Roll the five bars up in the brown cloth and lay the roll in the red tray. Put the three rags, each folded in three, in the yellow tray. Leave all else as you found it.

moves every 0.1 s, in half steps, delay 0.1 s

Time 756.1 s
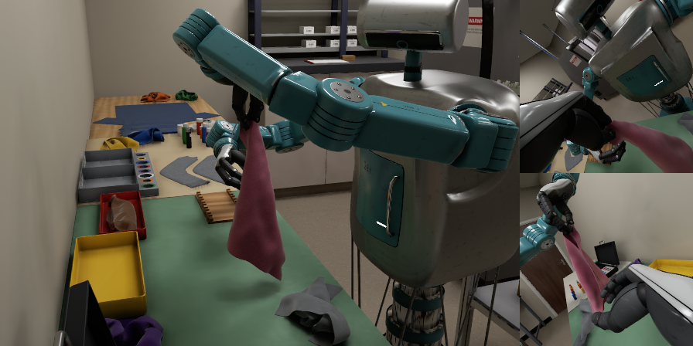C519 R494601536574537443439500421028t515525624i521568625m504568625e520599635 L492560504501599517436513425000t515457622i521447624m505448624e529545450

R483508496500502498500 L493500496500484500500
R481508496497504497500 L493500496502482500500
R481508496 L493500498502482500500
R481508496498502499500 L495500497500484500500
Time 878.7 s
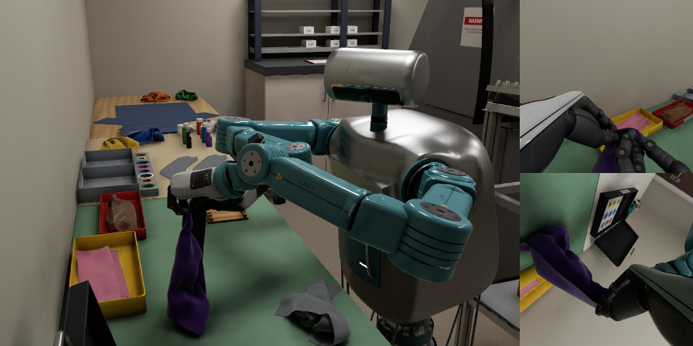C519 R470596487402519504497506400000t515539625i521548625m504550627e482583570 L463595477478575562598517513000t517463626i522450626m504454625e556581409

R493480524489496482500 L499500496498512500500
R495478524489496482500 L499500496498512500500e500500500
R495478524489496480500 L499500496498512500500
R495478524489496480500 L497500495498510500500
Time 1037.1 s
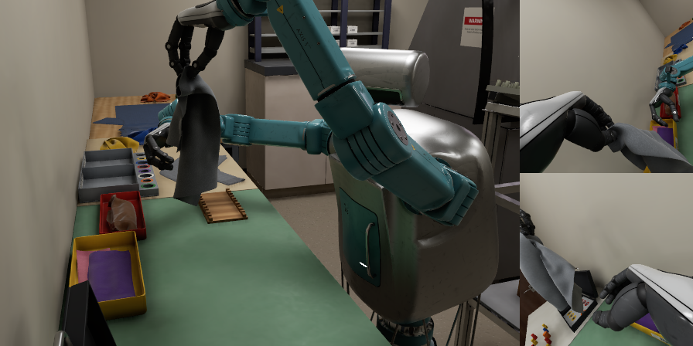C519 R454582513557534425421500439024t515527624i521566625m504566626e483591621 L468528471468593519581537455000t516460623i522446625m504447624e539552433

L494574508500514500500
R500500498 L490646517500526502500
L491678521500532500500
L496630517500524500500e504592458
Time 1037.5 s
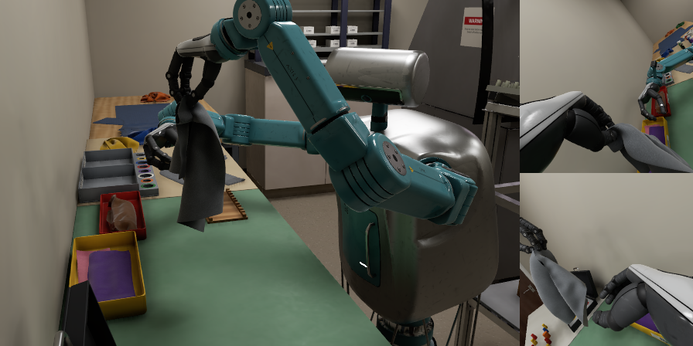C519 R454582513557534425421500439024t515527624i521566625m504566626e483591621 L466547473470593522574538445000t516460623i522446625m504447624e538562427

L500554510
L505444495500484500500e485476522
L507342478500454500500e463416570
L511302477502440500500e470374600
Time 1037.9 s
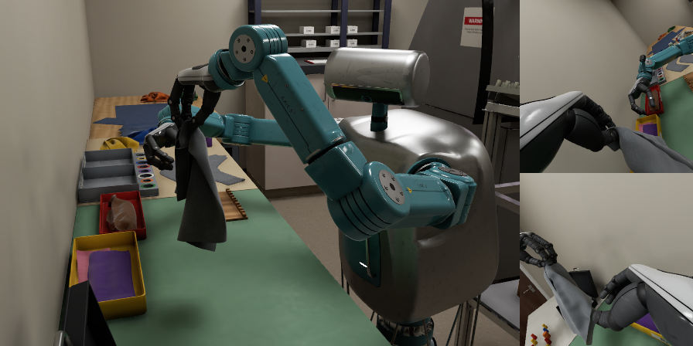C519 R454582513557534425421500439024t515527624i521566625m504566626e483591621 L466549473469593521575538446000t516460623i522446625m504447624e537572424

L512370489501458498500
L505468497500488500500
L491588504498524500500e490576459
L486678520498552500500e484648434
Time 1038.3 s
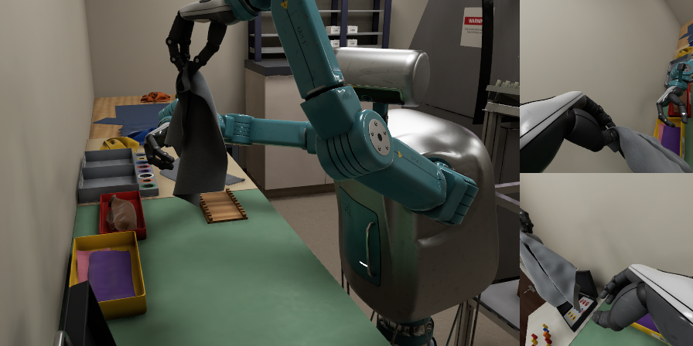C519 R454582513557534425421500439024t515527624i521566625m504566626e483591621 L468530471465593516585538462000t516460623i522446625m504447624e534555437

L489686523500556500500e491654447
L497604515502534500500
L503492503502500500500
L506376492500462498500
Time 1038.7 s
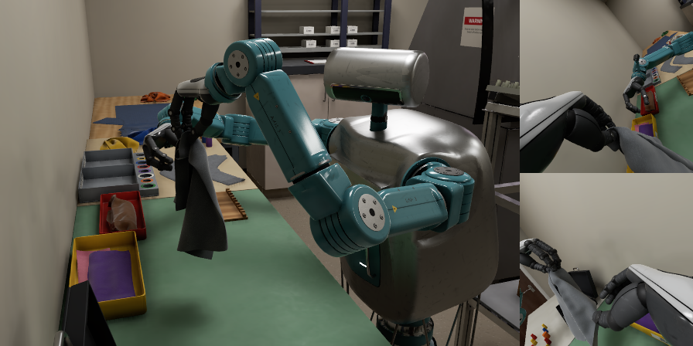C519 R454582513557534425421500439024t515527624i521566625m504566626e483591621 L466559475471593525570538440000t517460623i522446625m504447624e532581427

L507334488500448498500
L507392496500466500500
L500484502500490502500
L493552506500508500500
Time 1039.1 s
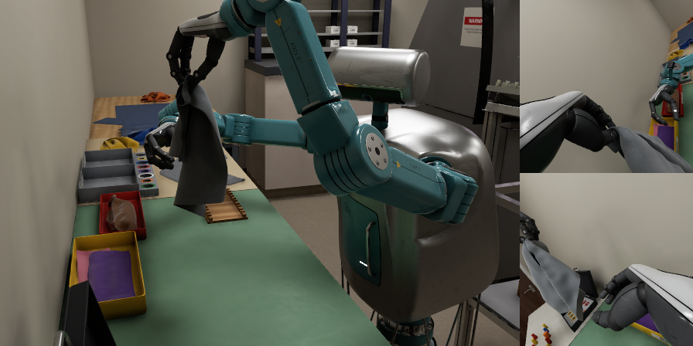C519 R454582513557534425421499439024t515527624i521566625m504566626e483591621 L467534474467593517583537460000t516460623i522446625m504447624e533560434

L493578512500512500500
L496578511500508500500
L501562504
L502532500
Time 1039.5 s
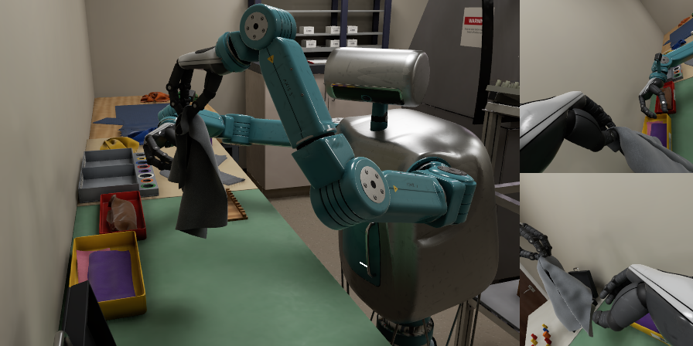C519 R454582513557534425421500439024t515527624i521566625m504566626e483591621 L466549476467593518581538455000t516460623i522446625m504447624e532572430

L500508500
hold
hold
hold
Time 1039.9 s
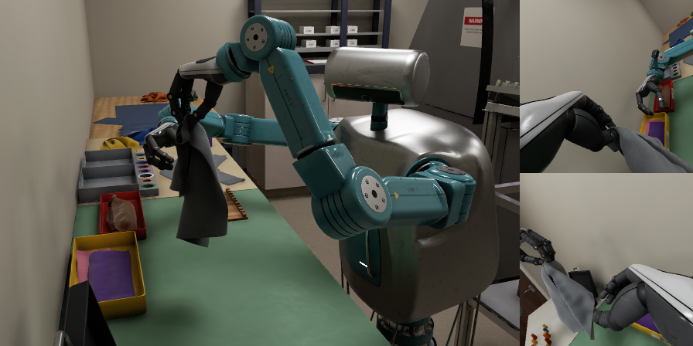C519 R454582513557534425421500439024t515527624i521566625m504566626e483591621 L466552476467593518581537455000t516460623i522446625m504447624e532575428

hold
hold
hold
hold
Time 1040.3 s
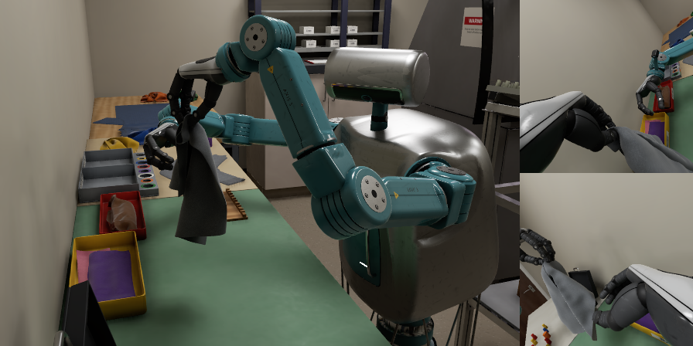C519 R454582513557534425421500439024t515527624i521566625m504566626e483591621 L466552475468593518581537455000t516460623i522446625m504447624e532575428

hold
hold
hold
hold
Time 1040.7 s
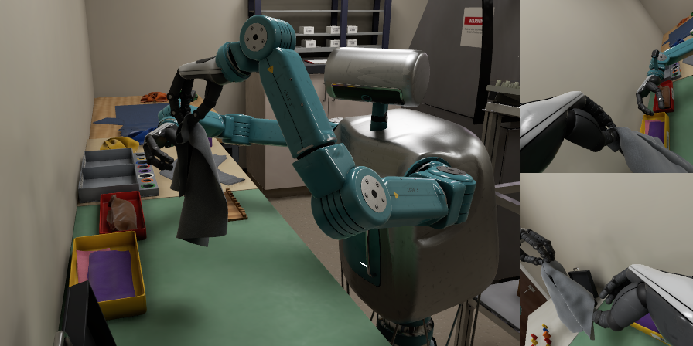C519 R454582513557534425421500439024t515527624i521566625m504566626e483591621 L466552475468593518581537455000t516460623i522446625m504447624e532575428

hold
hold
hold
hold
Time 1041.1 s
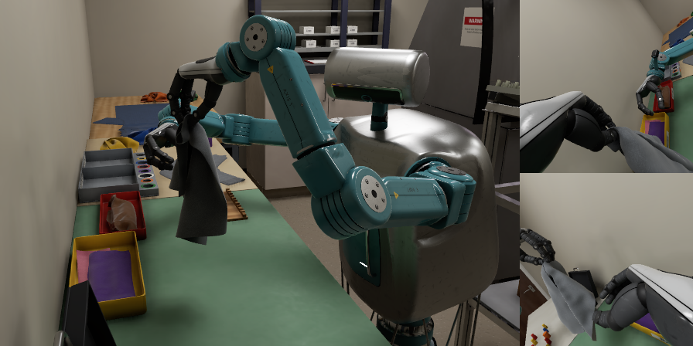C519 R454582513557534425421500439024t515527624i521566625m504566626e483591621 L466552475468593518581537455000t516460623i522446625m504447624e532575428

hold
hold
hold
hold
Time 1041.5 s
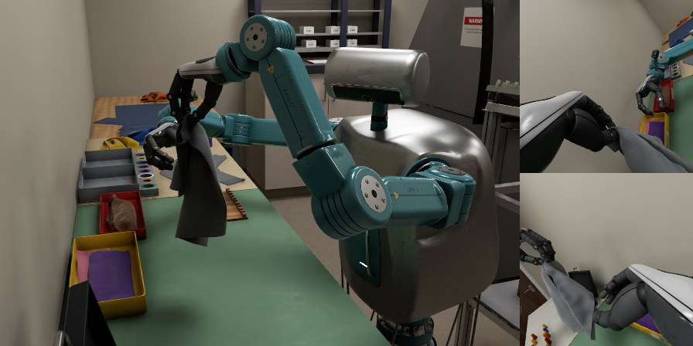C519 R454582513557534425421500439024t515527624i521566625m504566626e483591621 L466552475468593518581537455000t516460623i522446625m504447624e532575428

hold
hold
hold
hold
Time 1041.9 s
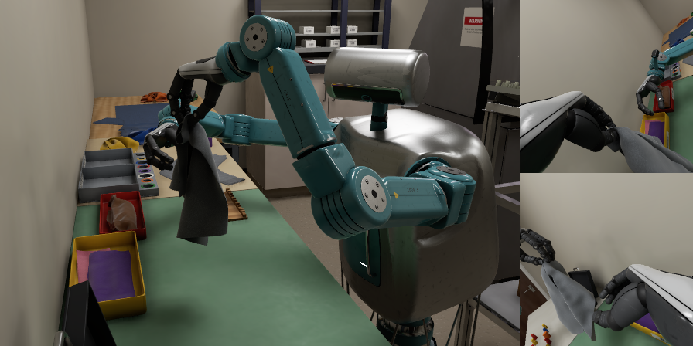C519 R454582513557534425421500439024t515527624i521566625m504566626e483591621 L466552475468593518581537455000t516460623i522446625m504447624e532575428

hold
hold
hold
hold
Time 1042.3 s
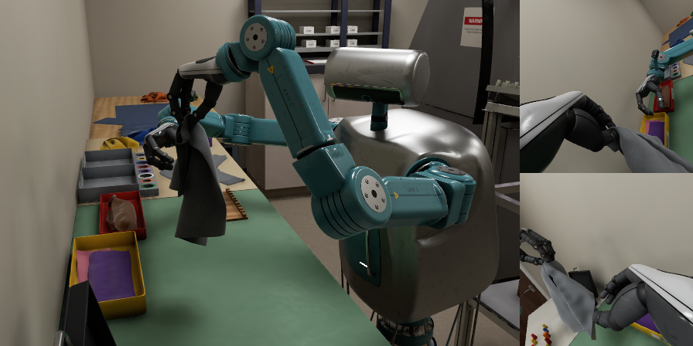C519 R454582513557534425421500439024t515527624i521566625m504566626e483591621 L466552475468593518581537455000t516460623i522446625m504447624e532575428

hold
hold
hold
hold
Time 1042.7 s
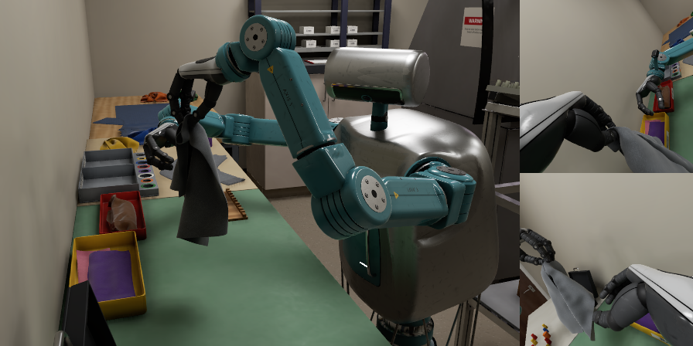C519 R454582513557534425421500439024t515527624i521566625m504566626e483591621 L466552475468593518581537455000t516460623i522446625m504447624e532575428

hold
hold
hold
hold
hold
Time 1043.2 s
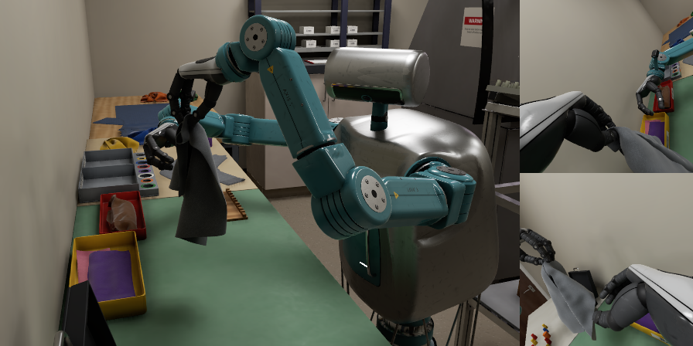C519 R454582513557534425421500439024t515527624i521566625m504566626e483591621 L466552475468593518581537455000t516460623i522446625m504447624e532575428

hold
hold
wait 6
R502494500e499502494 L502492500
R504480501e502506489 L504480501e503484505
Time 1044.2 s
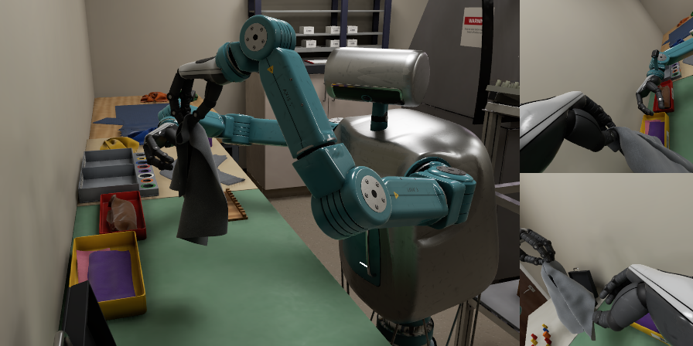C519 R454582513557534425421500439024t515527624i521566625m504566626e483591621 L466552475468593518581537455000t516460623i522446625m504447624e532575428

R504464501e506500482 L505464503499500502500e503472512
R502452501e509490477 L504452501e504460516
R502444500e508482473 L502444500e505452519
R500450500e508476475 L500448500e504454518
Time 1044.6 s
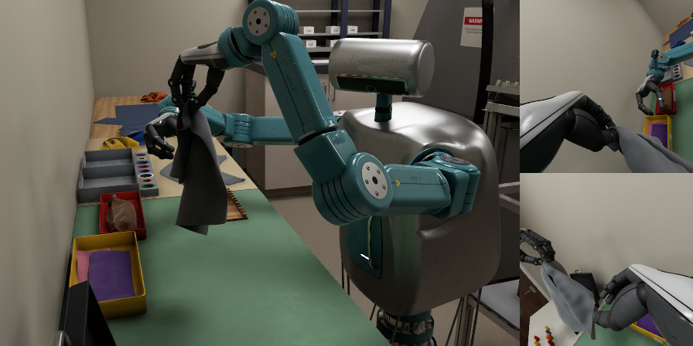C519 R455574513557534425421499439024t515527624i521566625m504566626e484590618 L467544476466592518580538454000t516460623i522446625m504447624e533569430

R500454500e509472479 L500454500e506456515
R500458500e510470481 L500458500e507458513
R500458500e510470481 L500456500e507458513
R500456498e510468481 L498456500e505456513
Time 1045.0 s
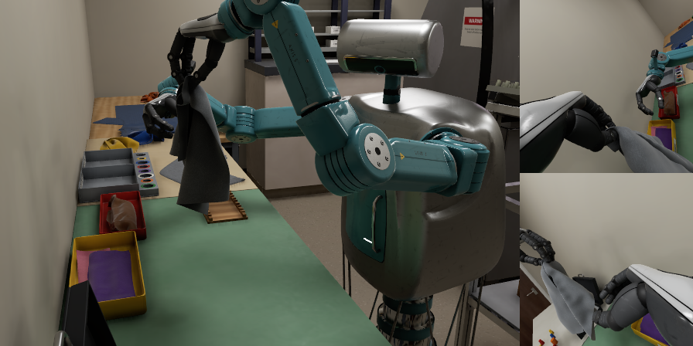C519 R455564513557534425421500439024t515527624i521566625m504566626e486585613 L467534476467593518581538454000t516460623i522446625m504447624e534558434

R498460499e510468483 L498460500e507460511
R500462498e510470481 L498462500e505462511
R498462500e509472479 L498462499e503462514
R498464500e511474479 L498464499e503464514
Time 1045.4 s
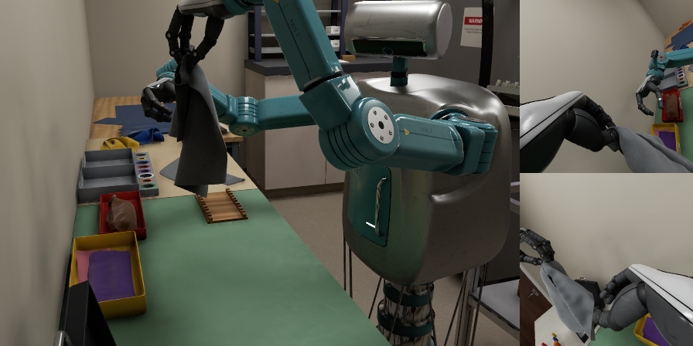C519 R455555513557534425421500439024t515527624i521566625m504566626e489578609 L467525476467593518581538454000t516460623i522446625m504447624e535549437

R498474499e512478481 L496474499e504472509
Re508494482 Le499488506
L498500499
L498502499501500498500
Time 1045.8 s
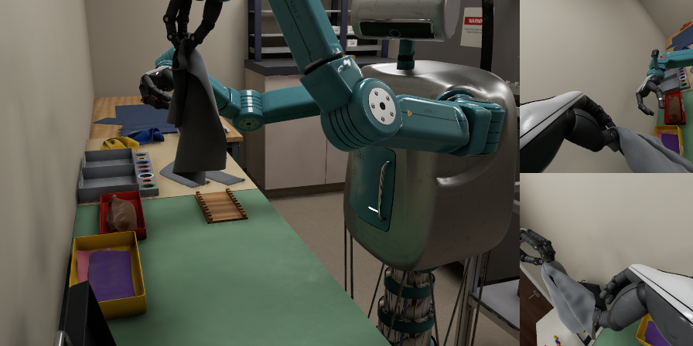C519 R455549513557534425421499439024t515527624i521566625m504566626e491574605 L467519476467593518581538454000t516460623i522446625m504447624e536544439

hold
hold
hold
hold
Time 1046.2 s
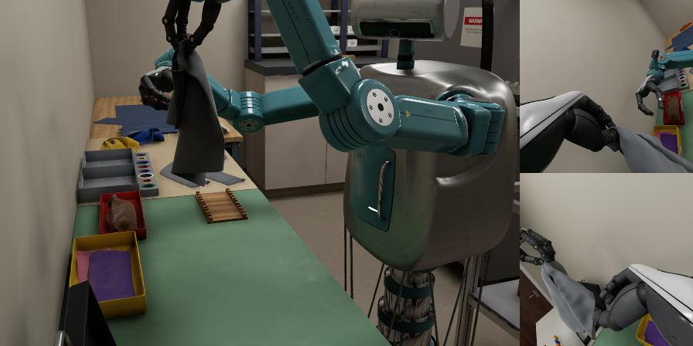C519 R454550513557534425421500439024t515527624i521566625m504566626e491574605 L466519475468593519581537455000t516460623i522446625m504447624e535544439

R498500500
L500498500
hold
hold
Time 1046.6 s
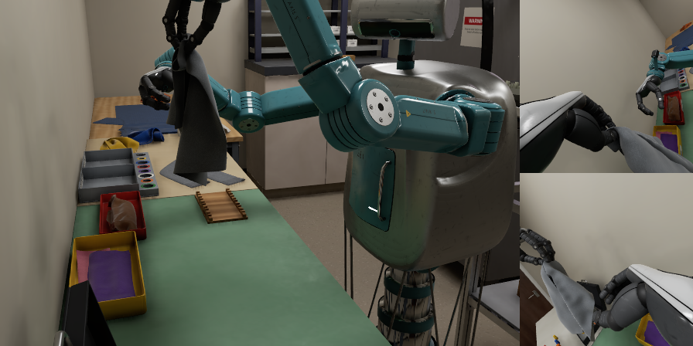C519 R454550513557534425421500439024t515527624i521566625m504566626e491574605 L466519475468593519581537455000t516460623i522446625m504447624e535544439

hold
hold
hold
R502506500498500499500
R504516499495502495500
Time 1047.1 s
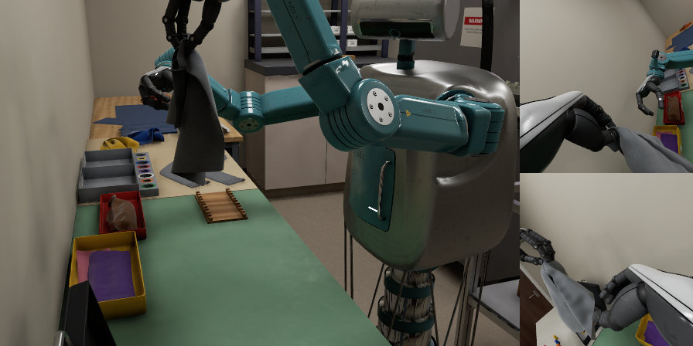C519 R454550513557534425421500439024t515527624i521566625m504566626e491574605 L466519475468593519581537455000t516460623i522446625m504447624e535544439

R506538499488506493500
R508556498481508488500
R512572497476508485500
R513580495473510484500
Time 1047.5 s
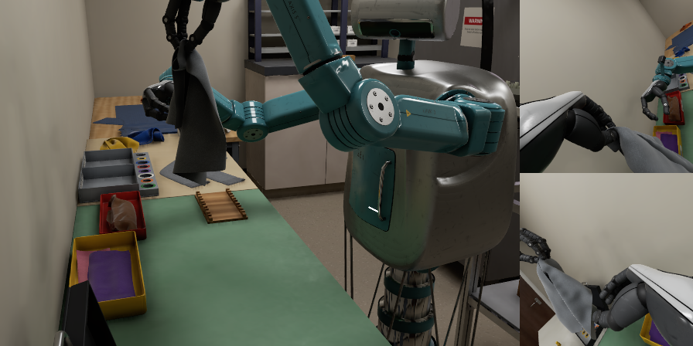C519 R455557512556525421419499442024t515527624i521566625m504566626e494584607 L466519475468593519581537455000t516460623i522446625m504447624e535544439

R513582493472510484500
R514580490471510482500
R517578486471510482500
R520574479472510484500
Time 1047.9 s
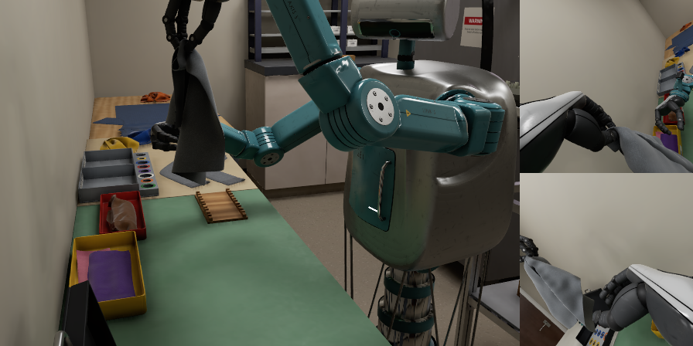C519 R458573511551501414414498449024t515527624i521566625m504566626e505603608 L466519475468593519581537455000t516460623i522446625m504447624e535544439

R522570470472510484500
R524566463473510482500
R524560461475510483500
R521550466478508487500
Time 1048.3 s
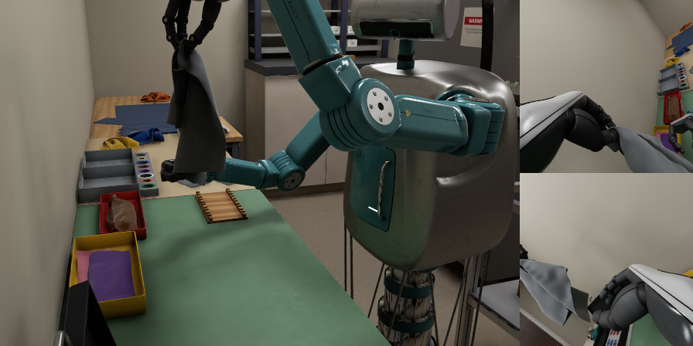C519 R462587505543477413410499456024t515527624i521566625m504566626e519618599 L466519475468593519581537455000t516460623i522446625m504447624e535544439

R515536476484506492500
R509520486490504494500
hold
R501502498
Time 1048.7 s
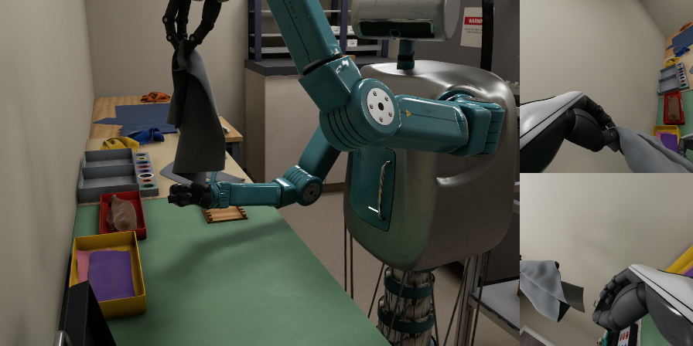C519 R465595500537463415408500460024t515527624i521566625m504566626e529624590 L466519475468593519581537455000t516460623i522446625m504447624e535544439

hold
hold
hold
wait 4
R500498500500502500500
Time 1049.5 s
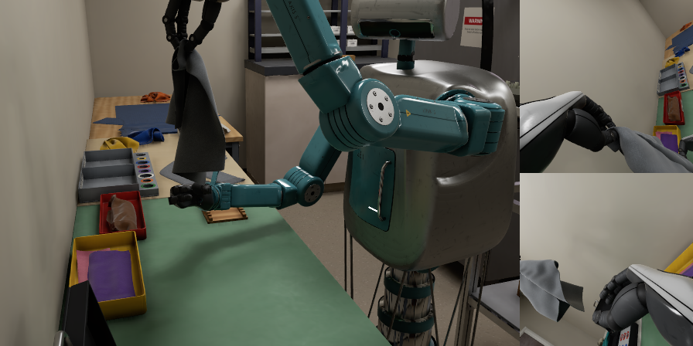C519 R465595499537463415408501460024t515527624i521566625m504566626e529624589 L466519475468593519581537455000t516460623i522446625m504447624e535544439

R504498499498506500500
R510496498497514497500
R513494495495522495500
R515490494495528495500
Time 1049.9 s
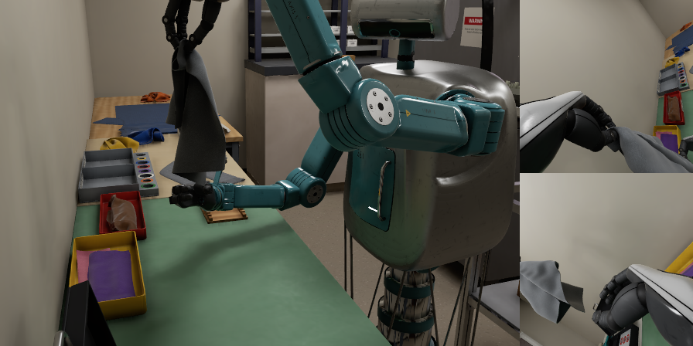C519 R466594499532461413406501465024t515527624i521566625m504566626e532626589 L466519475468593519581537455000t516460623i522446625m504447624e535544439

R517490494495532495500
R517490494495532495500
R517488494492532494500
R519488491492532494500e538508487
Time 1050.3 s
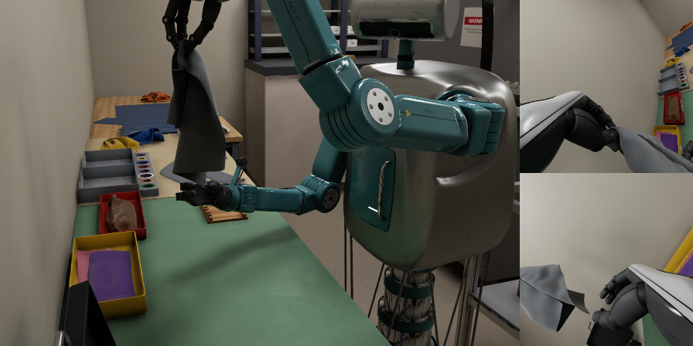C519 R469592498511457410401504487024t515527624i521566625m504566626e542629588 L466519475468593519581537455000t516460623i522446625m504447624e535544439

R519490491495532495500e533506484
R517490492495532495500e532504480
R517488492492530494500e522502480
R511490495495518497500e485498508
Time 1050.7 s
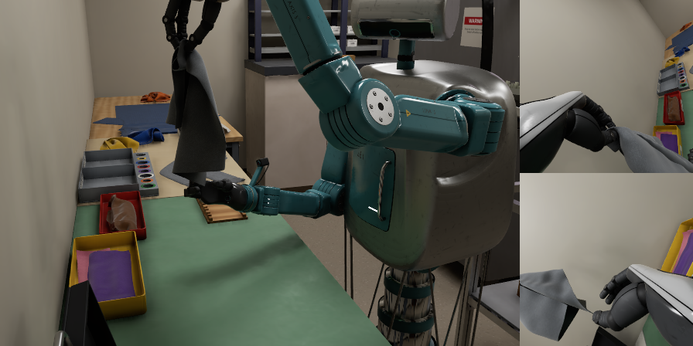C519 R471590496487453412401508510024t515527624i521566625m504566626e550631584 L466519476468593519581537455000t516460623i522446625m504447624e535544439

Re449494537
Re429486548
R500500500500500500500e425480547
Re425474541
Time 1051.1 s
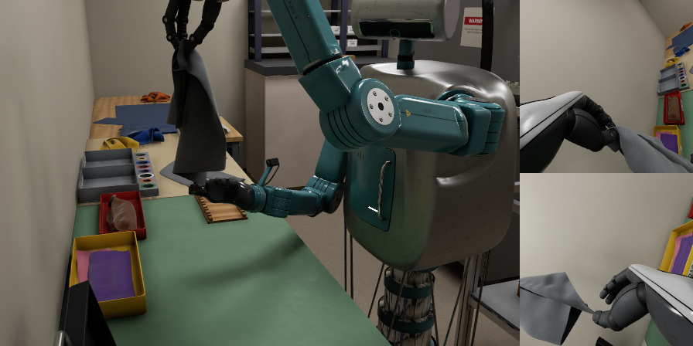C519 R473589496479452415402509518024t515527624i521566625m504566626e542629589 L466519476468593519581537455000t516460623i522446625m504447624e535544439

Re426468534
R498500500e427462530
Re430458525
R502498500500506498500t500499500e452470507
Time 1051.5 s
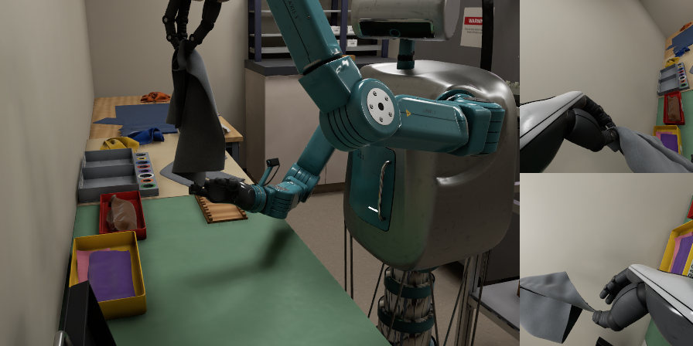C519 R473589495479452415402510519024t515527624i521566625m504566626e526623597 L466519475468593519581537455000t516460623i522446625m504447624e535544439

R507494496497516497500e485490481
R511494493497518497500e503502470
R509494494498512499500e507504476
R503498497498506499500e505504486
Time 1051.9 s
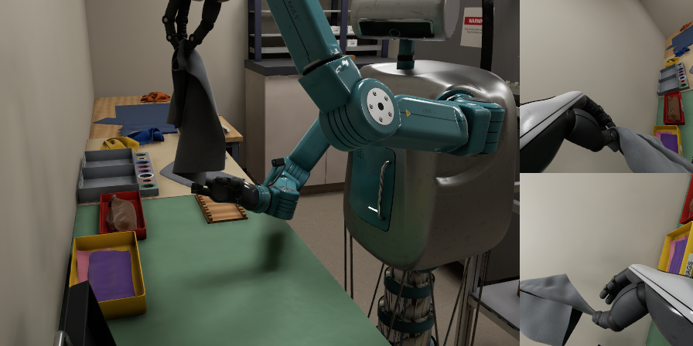C519 R474588495471451418404512527025t515527624i521566625m504566626e521619595 L466519475468593519581537455000t516460623i522446625m504447624e535544439

hold
R500500500500502500500
hold
hold
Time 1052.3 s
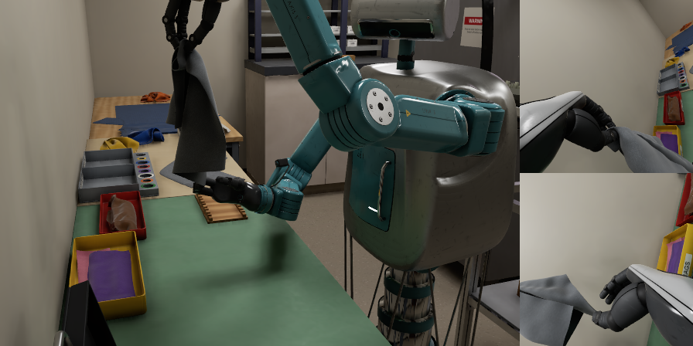C519 R474588495468450419405513530025t515526624i521566625m504566626e521620593 L466519475468593519581537455000t516460623i522446625m504447624e535544439

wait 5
R500498498
R499498496
R498496492
R495492489
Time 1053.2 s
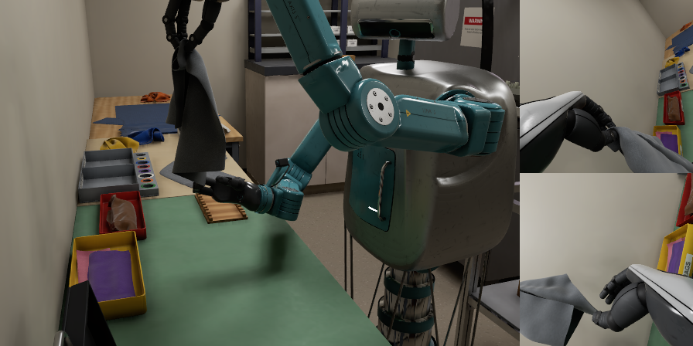C519 R474587494468450419405512530025t515526624i521566625m504566626e521620593 L466519475468593519581537455000t516460623i522446625m504447624e535544439

R494490485
R494490485
R494490485
R494490485
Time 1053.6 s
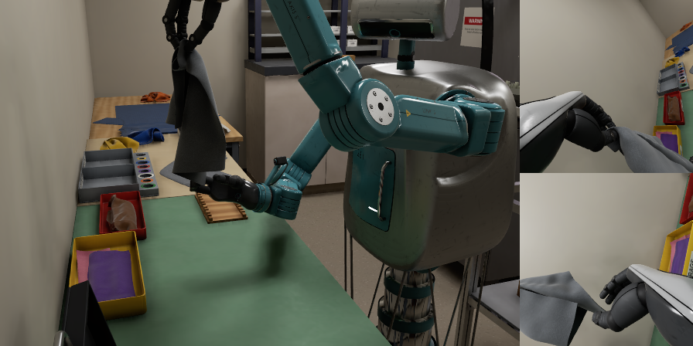C519 R473585491468450420405512530025t515526624i521566625m504566626e521619590 L466519475468593519581537455000t516460623i522446625m504447624e535544439

R494490483
R494490483
R494492485
R495494489
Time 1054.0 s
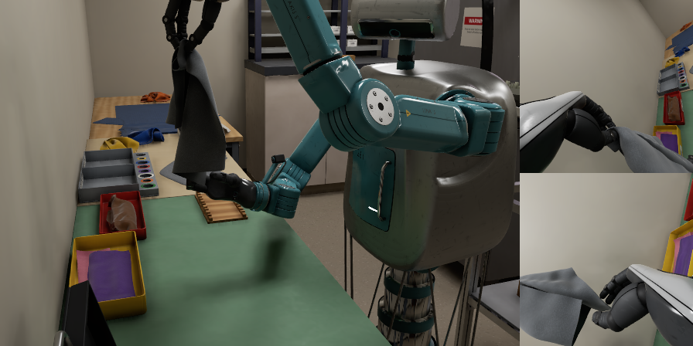C519 R471583488468450420405512530025t515526624i521566625m504566626e520618586 L466519475468593519581537455000t516460623i522446625m504447624e535544439

R496494493
R499496494
hold
hold
